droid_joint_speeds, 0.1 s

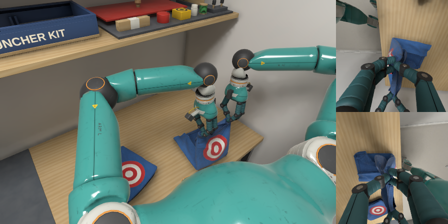R joints 130 86 -106 117 -62 82 35, 392 -263 206, -14 4 -99, -96 -27 12, 0, tips 0 -12 144, 12 0 146, -12 -1 145. L joints 119 25 -72 96 -75 83 112, 355 -129 211, -6 -14 -99, 96 26 -10, 0, tips 0 12 143, 12 0 145, -12 0 145. Torso joints 443. Base. Camera -79 192 738, 71 -28 -65, -34 -94 3

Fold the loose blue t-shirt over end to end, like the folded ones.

[-0.30, -0.45, -0.04, -0.53, 0.09, 0.01, -0.20, 1.00, 0.000, 0.000, 0.000, 0.000, 0.000, 0.000, 0.000, 0.000, 0.000, -0.30, 0.08, -0.05, -0.27, 0.05, -0.13, -0.36, 1.00, 0.000, 0.000, 0.000, 0.000, 0.000, 0.000, 0.000, 0.000, 0.000, 0.000, 0.000, 0.000, 0.00]
